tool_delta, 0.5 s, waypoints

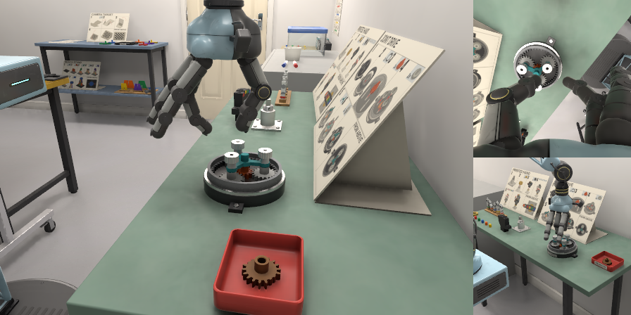R -20 174 552, 0 100 0, -97 0 -25, 41, tips 0 -33 175, 30 111 168, 0 31 177, -30 115 165. Camera 313, 0 40 92, 100 -1 0

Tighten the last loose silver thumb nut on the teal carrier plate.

R484530448499500500509t500496500i500513490m500504500r500509492
